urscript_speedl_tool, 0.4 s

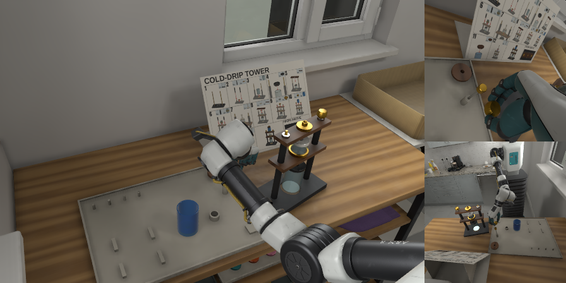R 91 694 793, 0 100 0, 31 0 95, 21, tips 14 30 124, 23 65 126, 6 65 125, -10 42 56, -22 42 51. Base. Camera 825, 2 60 80, 100 -4 0

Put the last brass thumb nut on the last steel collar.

speedl(in_tool([-0.012, 0.003, -0.088, 0.00, 0.01, -0.70]), a=5)
rq_move(240)
set_thumb([0.000, 0.000, 0.000])
set_index([0.000, 0.000, 0.000])
set_middle([0.000, 0.000, 0.000])
set_ring([0.000, 0.000, 0.000])
set_little([0.000, 0.000, 0.000])
set_base([0.000, 0.000, 0.000])
